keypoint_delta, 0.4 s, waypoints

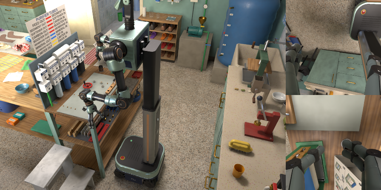R -417 1108 1978, 1 100 -3, -96 1 27, 35, tips 0 -27 146, 12 26 147, -12 25 147. L -357 1216 1211, 29 92 -28, 38 16 91, 126, tips 0 75 145, 12 -74 147, -12 -74 147. Base. Camera 1293, -1 62 78, 100 1 0

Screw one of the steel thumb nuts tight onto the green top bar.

R448582388502501504493499507t500500500i500500500m500500500 L500500500 B500500500
